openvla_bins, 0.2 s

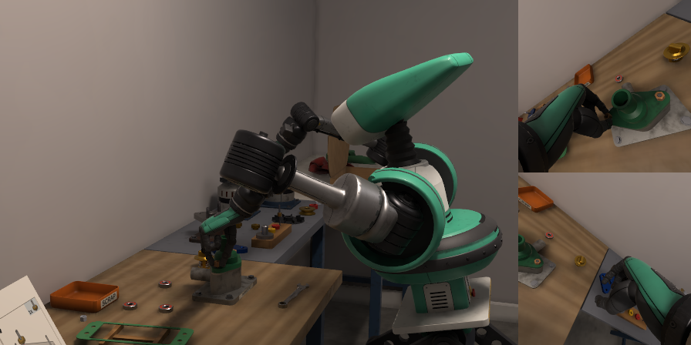R 11 48 1892, 0 99 16, -95 -5 30, 14, tips 15 26 124, 15 67 125, 6 44 74, -10 40 66, -21 39 60. L -96 202 1664, -2 98 18, 99 4 -15, 1, tips 15 -35 124, 16 -59 125, 7 -44 66, -10 -41 59, -21 -40 53. Base. Camera 575, 1 -99 -17

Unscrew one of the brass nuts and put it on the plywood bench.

128 128 128 128 128 128 38 128 128 128 128 128 128 128 128 128 128 128 128 128 128 128 128 128 128 131 43 114 0 128 128 128 128 128 128 128 128 127 128 128 128 128 127 126 128 128 128
